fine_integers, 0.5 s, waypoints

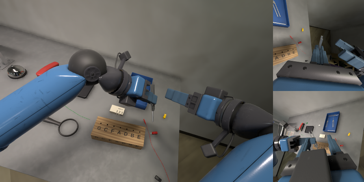R 546 -302 345, 54 61 -58, 43 -79 -43, 60. L 543 -235 295, 35 -72 -60, -22 -69 69, 4. Base. Camera 281 -199 634, 63 5 -78, 28 -95 17
54604,-30196,34490,-23377,-3417,-9384,6029,54344,-23490,29544,22677,-786,5378,369,0,0,0

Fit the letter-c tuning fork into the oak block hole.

52294,-25899,23349,-24160,-3090,-4945,6029,52798,-14013,22223,24470,-419,11934,46,4,8,1
